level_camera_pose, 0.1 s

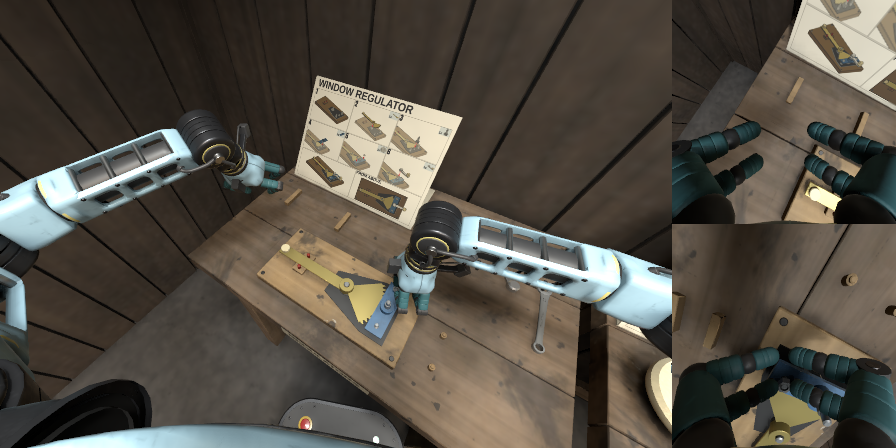R 148 524 238, -1 100 1, -8 1 -100, 7, tips 19 -12 109, 19 12 109, -19 13 110, -19 -13 112. L -179 424 468, 12 87 48, 99 -8 -11, 40, tips 19 28 112, 19 -28 112, -19 -28 112, -19 28 112. Base. Camera 1369, 0 77 63, 100 0 0
R537631309499600501492501400007t500500500i500500500m500500500r500500500 L455606367512587548599492489040t500500500i500500500m500500500r500500500 B500500500

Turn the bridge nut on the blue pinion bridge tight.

R537630311500600500521500402007m500498499r500504498 Lt500501500m500499500
